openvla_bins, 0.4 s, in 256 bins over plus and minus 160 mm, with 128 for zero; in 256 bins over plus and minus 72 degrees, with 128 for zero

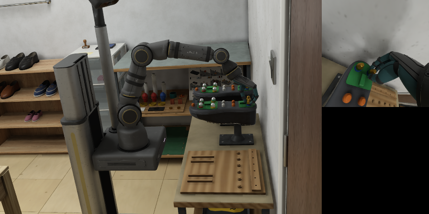R 356 -26 1541, 9 92 39, 89 10 -44, 11, tips 13 28 104, 21 51 106, 5 52 105. Base. Camera 790, -11 -92 -38

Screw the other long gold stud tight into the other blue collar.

128 127 128 135 194 155 0 128 128 128 128 128 128 128 128 128 128 128 128
